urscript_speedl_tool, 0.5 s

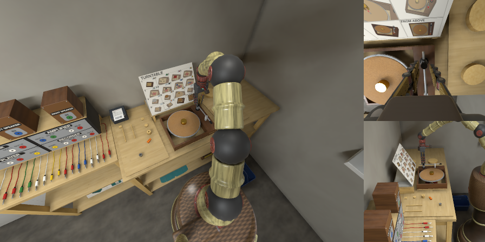R 132 740 730, 0 100 -1, 90 1 44, 31. Base. Camera 900, 0 80 59, 100 0 0

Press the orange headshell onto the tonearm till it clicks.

speedl(in_tool([-0.002, -0.016, -0.023, 0.00, 0.01, -0.01]), a=5)
rq_move(195)
set_base([0.000, 0.000, 0.000])
